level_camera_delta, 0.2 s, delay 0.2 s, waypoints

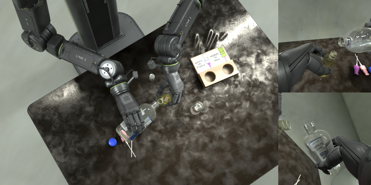R -9 1105 165, 17 68 -72, 43 -71 -56, 54, tips 15 6 105, 17 72 105, 3 74 105, -11 74 102, -24 70 92. L 91 1153 261, -39 80 -47, -73 4 68, 31, tips 13 -15 104, 20 -59 105, 5 -58 105, -9 -35 47, -18 -35 43. Base. Camera 1287, 0 97 24, 100 0 0

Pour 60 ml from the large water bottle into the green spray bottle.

R502500502496501505486t501534493i499483498m500489499r500497500l500499500 L500500500500501499486t501483496i499509498m500509497r500500500l500500500 B500501500
